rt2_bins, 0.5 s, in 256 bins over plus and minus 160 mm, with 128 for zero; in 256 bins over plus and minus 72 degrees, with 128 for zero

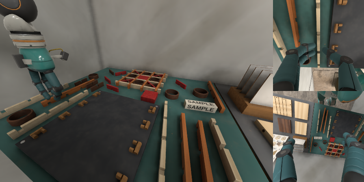R 319 -151 1261, 0 0 -100, 0 100 0, 126, tips 0 -75 146, 12 74 147, -12 74 147. L 419 334 886, -2 5 -100, -30 -95 -4, 17, tips 0 18 144, 12 -16 146, -12 -16 146. Base. Head 10 30. Camera 197 15 1060, 85 15 -50, 17 -99 0

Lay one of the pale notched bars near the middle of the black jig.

0 128 128 128 128 128 128 0 128 128 128 128 128 128 128 128 128 128 128 122 128 128 133 214 128 128 128 128 128 128 128 128 128 128 128 128 128 128
